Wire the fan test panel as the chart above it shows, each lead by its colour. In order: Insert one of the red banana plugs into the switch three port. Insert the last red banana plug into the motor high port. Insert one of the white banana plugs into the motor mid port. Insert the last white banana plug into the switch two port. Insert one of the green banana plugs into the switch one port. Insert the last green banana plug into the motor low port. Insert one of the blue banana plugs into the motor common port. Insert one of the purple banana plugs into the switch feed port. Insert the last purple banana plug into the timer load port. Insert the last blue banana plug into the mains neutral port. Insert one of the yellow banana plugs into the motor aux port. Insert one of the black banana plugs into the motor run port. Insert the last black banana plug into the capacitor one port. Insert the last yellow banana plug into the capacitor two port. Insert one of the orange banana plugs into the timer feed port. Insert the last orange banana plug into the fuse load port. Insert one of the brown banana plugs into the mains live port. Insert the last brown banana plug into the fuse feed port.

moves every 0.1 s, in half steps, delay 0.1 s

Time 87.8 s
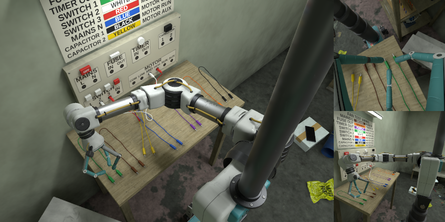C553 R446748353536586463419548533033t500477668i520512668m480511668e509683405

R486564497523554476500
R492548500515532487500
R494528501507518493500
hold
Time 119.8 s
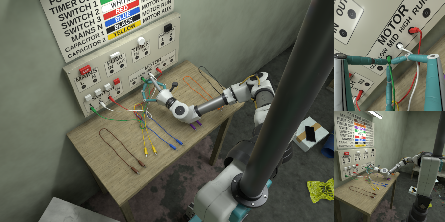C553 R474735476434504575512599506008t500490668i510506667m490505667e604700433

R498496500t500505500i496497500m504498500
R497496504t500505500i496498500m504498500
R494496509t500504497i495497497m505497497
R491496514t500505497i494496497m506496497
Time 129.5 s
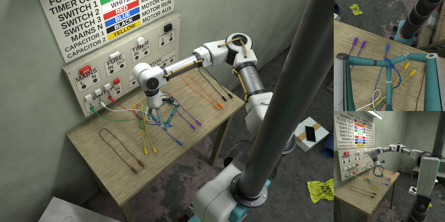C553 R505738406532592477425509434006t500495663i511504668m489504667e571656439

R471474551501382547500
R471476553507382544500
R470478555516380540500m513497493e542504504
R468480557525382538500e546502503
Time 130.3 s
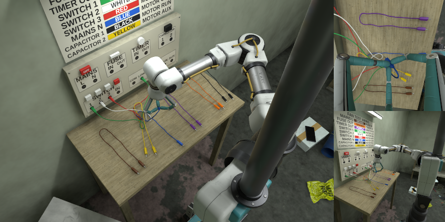C553 R493733427499599516530515406006t500495664i511504668m489504667e581657440

R441504598578420528500
R428512612582444537500
R418522620577468542500
R414532619565482542500e506576501
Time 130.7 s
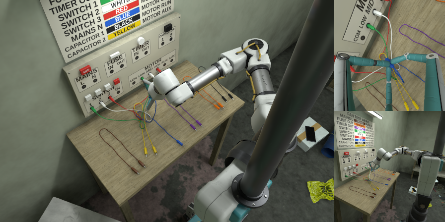C553 R482733445472584547558554439006t500495664i511504668m489505667e588663440

R422534604545492532500t500500501
R434530583527496520500
R454520556
R474510529
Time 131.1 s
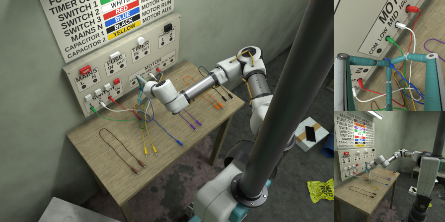C553 R469737462457565563551574457006t500495665i511504668m489505667e587673441

R487504514m513497492
hold
R498498500
hold
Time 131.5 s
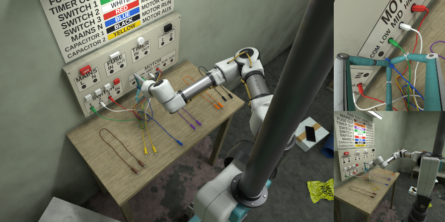C553 R467738465456564563550576458006t500494665i511504668m489505667e585674441

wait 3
R493494507502502502500
R483494515
R480496516502504502500
R481498512t500505497i488495493m512495494
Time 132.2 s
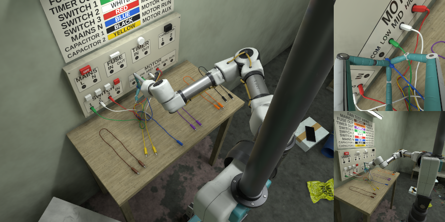C553 R466738466456563564549576458006t500494665i511504668m489505667e584674441

R490500508
hold
R498498500
R496496497502500500500
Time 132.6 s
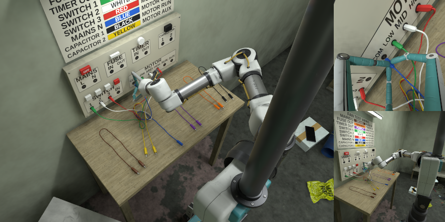C553 R464738468457563565549577458006t500496664i511504668m489505668e582674441

R496498497504498503500
R498498500507498506500
R500500500516496513500
R500498500526496522500
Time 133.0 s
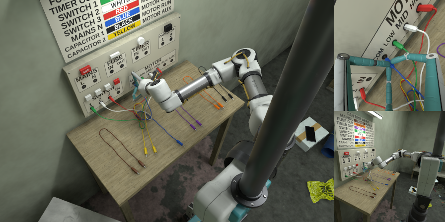C553 R464738468455561566547578460005t500496663i511504668m489505668e583676441

R500498500531494527500
R498498500533494527500
R498498498524494521500
hold
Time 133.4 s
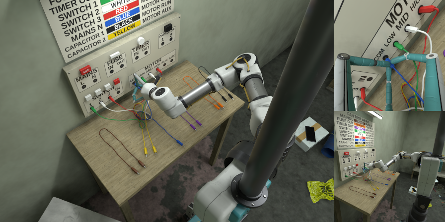C553 R463737469447544573538589474005t500497663i511504668m489505668e586683440

R498496498507498506500
hold
hold
hold
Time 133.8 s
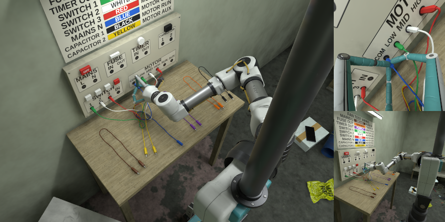C553 R463737469445539574535591478005t500497664i511504668m489505668e587684440

hold
R496494501t500504498i485494492m514494492
R495492503t500506497i484493491m515493491
R493490507
R490492510i483493490
R489492514
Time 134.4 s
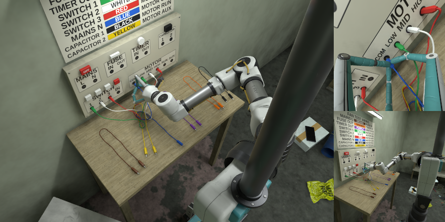C553 R463736469445539574535591478005t500498663i511504668m489505668e586684440

R489494514m516492491
R487494512
R488494510
R488496510
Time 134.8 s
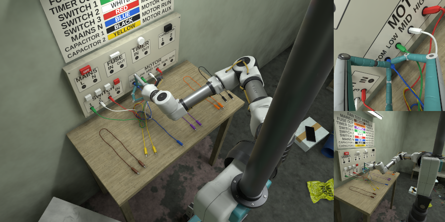C553 R462736471445539574535591478004t500499662i511505668m489505668e586684440

R488498510
R490496510
R492496511
hold
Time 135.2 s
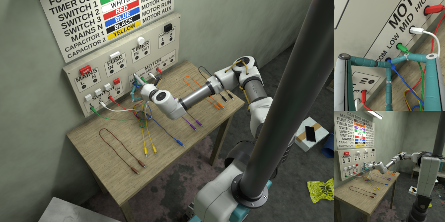C553 R461736471445539574535591478004t500499661i511505668m489505668e585684440

hold
hold
hold
hold
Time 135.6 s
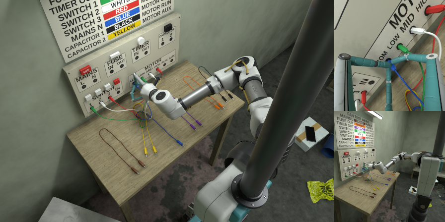C553 R461736472445539574535591478004t500499661i511505668m488505669e585684440

R500496502e504492501
R502496498502498502500t500498502i488494493m512495492
R508496491511496508500t500491505i497499497m504500496
R515498485521494517500t500485506i503503499m498503498
R519502477530492524500t500486504m497504499
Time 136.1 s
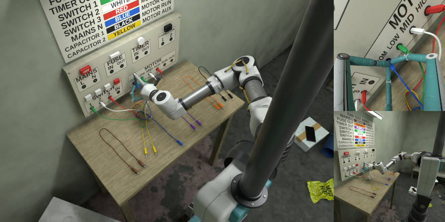C553 R461736471443534575532593482010t500490666i511505667m488505667e586685439

R522506474533492527500t500493502i504504500m498504500
R519510475535490530500i504504501
R514508480533490529500m500501500
R509506486524492521500m500499500
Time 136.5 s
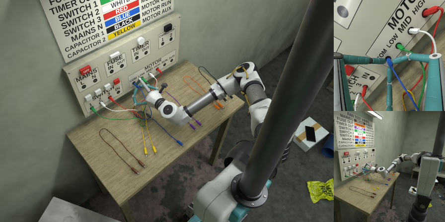C553 R464736468436512576518598500021t500483668i515509667m486509667e589693438

Rm500499500
hold
hold
hold
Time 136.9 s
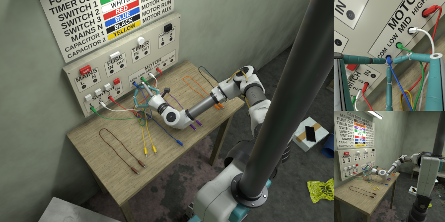C553 R464736467434504575513599506021t500483668i515509667m486508667e590695437

hold
R500498498t500505500i496498500m504498500
R500500500
Rt500505500i496497500m504498500
R500498500t500505500i496497500m504498500
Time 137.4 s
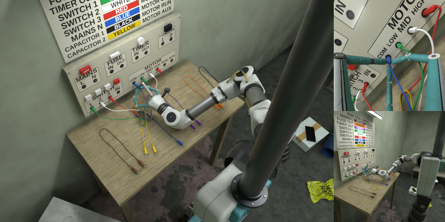C553 R464736468434504575513599506012t500488668i511507667m490506667e590695437

R500496498t500505500i496497500m504498500
R498494498t500505500i496497500m504498500
R498492498t500500499i496497500m500499500
R496492499t500505497i496497497m505497497
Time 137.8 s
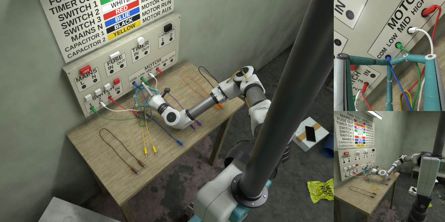C553 R464736467434504575513599506004t500492668i508505668m492505668e590695437

R493492505i495497496m506496496
R490492508t500507497i494497496m507496496
R489494514t500505497i495497497m506496497e493492503
R488494520t500505497i494496497m507496497e491490502
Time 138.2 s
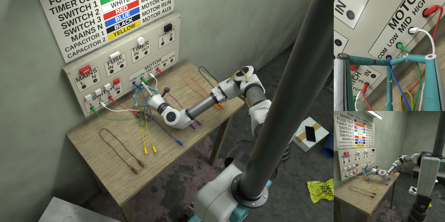C553 R464735468434504575513599506004t500493667i507505666m492505667e589695437

R486494520t500506497i493495497m508495497
R484492517i492495497m509495497
R485494511i493495497m507495497
R488496508t500505498i494496498m507496498
